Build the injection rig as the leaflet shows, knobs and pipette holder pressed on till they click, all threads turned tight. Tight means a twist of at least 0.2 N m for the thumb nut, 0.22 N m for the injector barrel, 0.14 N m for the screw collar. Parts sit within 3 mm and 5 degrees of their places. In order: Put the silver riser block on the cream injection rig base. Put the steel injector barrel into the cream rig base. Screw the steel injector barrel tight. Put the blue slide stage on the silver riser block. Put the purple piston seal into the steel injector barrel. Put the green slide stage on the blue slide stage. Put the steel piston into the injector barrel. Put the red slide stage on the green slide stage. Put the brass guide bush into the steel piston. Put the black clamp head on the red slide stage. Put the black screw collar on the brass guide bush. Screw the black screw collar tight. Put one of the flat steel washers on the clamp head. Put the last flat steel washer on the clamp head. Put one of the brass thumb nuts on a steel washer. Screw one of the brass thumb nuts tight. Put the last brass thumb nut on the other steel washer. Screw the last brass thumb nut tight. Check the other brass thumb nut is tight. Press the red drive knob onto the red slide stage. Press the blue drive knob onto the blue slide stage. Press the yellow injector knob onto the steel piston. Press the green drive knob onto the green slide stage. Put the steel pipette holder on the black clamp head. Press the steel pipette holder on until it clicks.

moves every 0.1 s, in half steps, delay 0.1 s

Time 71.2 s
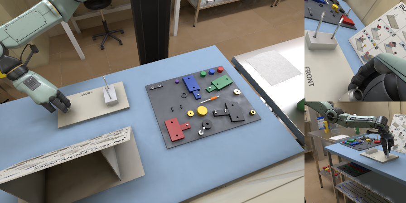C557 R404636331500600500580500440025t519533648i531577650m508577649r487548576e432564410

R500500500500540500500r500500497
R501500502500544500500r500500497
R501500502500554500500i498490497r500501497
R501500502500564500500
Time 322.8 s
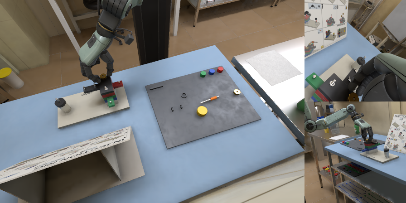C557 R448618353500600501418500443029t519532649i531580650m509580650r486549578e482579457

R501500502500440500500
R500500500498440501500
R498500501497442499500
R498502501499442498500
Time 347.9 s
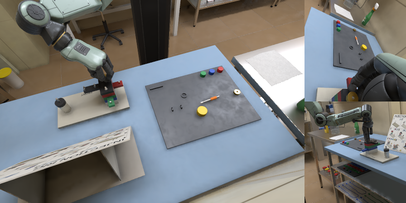C557 R448618352500600500597500475018t519537648i531575650m508573650r486548579e460568429

R500500500500526500500t501514497i499492498m500496498
R500500500500564500500m500496498r500500496
R502500499500584500500t502514496i498492497m500496498r500500497
R502500499498586501500t502515496i498491497m500495498r500500497
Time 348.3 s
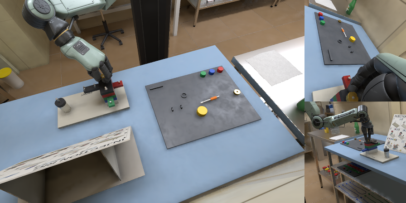C557 R448618353500600501579500439015t519539648i531574650m508573649r486548574e465573439

R502500499498582501500t503518495i498490497m500494498r500501497
R502500499498578501500r500501497
R502500499498572501500r500501497
R502500499500568500500r500501497
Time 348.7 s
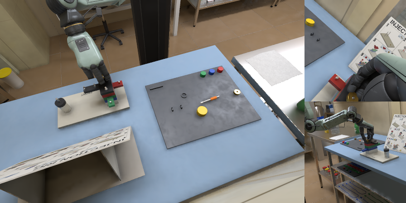C557 R448618353501600500531500405015t518539649i531573650m508572649r486550570e475578453

R502500499501566502500
R502500499499562503500
R502500499499560503500r500502499
R501500497500558500500
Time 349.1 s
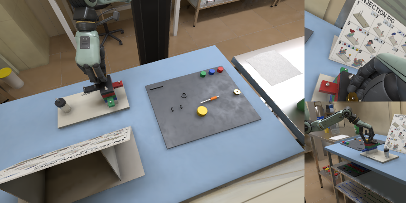C557 R448618353500600500482500402015t518539649i531573650m508572649r486551568e480579461

R501500497500558500500
R501500497501558502500
R501500497501558502500
R501500497501558502500
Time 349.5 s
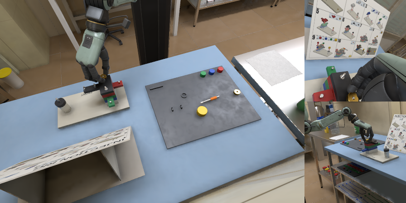C557 R448618353501600500441501419015t518539649i531573650m508572649r486552568e482579462

R501500497501560502500
R501500497501562502500t505518494
R501500497501566502500
R501500497503572501500
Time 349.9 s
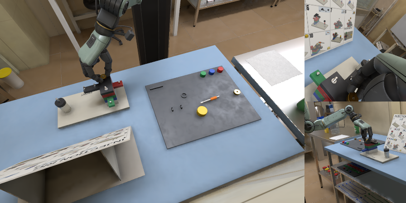C557 R448618353500600499410500456015t518539648i531573650m508572649r486552568e483579454

R500500496502576499500
R500500496502580499500
R500500496503584501500
R500500496504582500500
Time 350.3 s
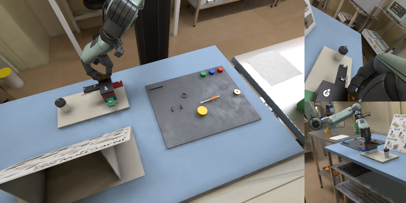C557 R448618353500600499401500516015t518539648i531573650m508572649r486552568e483574438

R500500496504554498500
R499500498502520499500
hold
R499500498t507517495
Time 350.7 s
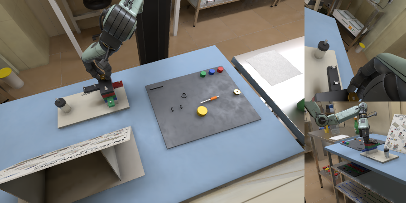C557 R448618353500600499408500539015t518539648i531573650m508573649r486552568e482572430

Rt505514496i498492498m500495498
R499500498502498499500t502505499i499497499m500498499
R499500498500496500500t499500500i500500499m500501500
R499500498500496500500t500499500i500501500
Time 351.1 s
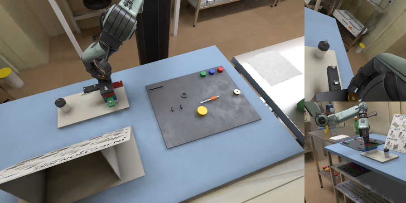C557 R448618353500600500408500538017t518538649i531574650m508573649r486552568e483572430

R501500497500496500500m500501500
R501500497502494499500t500500499i500501500m500501500
R500500500502488499500t500498500i500502500m500503500
R500500500500462500500t501495500i500506500m500506500r500499503
